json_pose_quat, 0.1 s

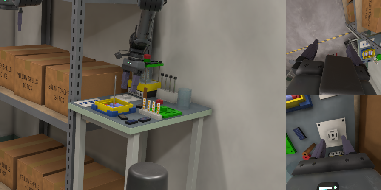R 383 -242 832, -9 16 -98, 87 50 1, 52. L 392 281 1072, 0 0 -100, 0 -100 0, 94. Base. Camera -1610 219 1339, 93 -25 -25, -24 -97 8
{"right": {"position": [0.383, -0.242, 0.832], "rotation": [0.077, -0.498, -0.863, -0.047], "gripper": 0.052}, "left": {"position": [0.392, 0.281, 1.072], "rotation": [0.001, -1.000, 0.000, 0.000], "gripper": 0.094}, "base": [0.000, 0.000, 0.000]}

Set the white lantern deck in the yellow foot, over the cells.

{"right": {"position": [0.380, -0.241, 0.833], "rotation": [0.077, -0.474, -0.875, -0.050]}, "left": {"position": [0.392, 0.279, 1.072], "rotation": [0.000, -1.000, 0.000, 0.000]}}
